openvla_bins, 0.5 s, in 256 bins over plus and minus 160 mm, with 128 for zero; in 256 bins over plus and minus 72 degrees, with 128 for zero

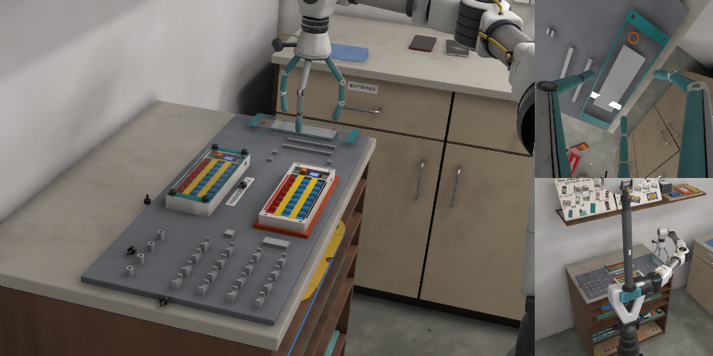R 89 -141 1959, -7 90 43, 28 -40 87, 123, tips 0 -68 200, 59 34 199, -59 34 199. Base. Camera 757, 7 -90 -43

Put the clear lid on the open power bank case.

128 136 131 127 129 129 181 128 128 128 128 128 128 128 128 128 128 128 128
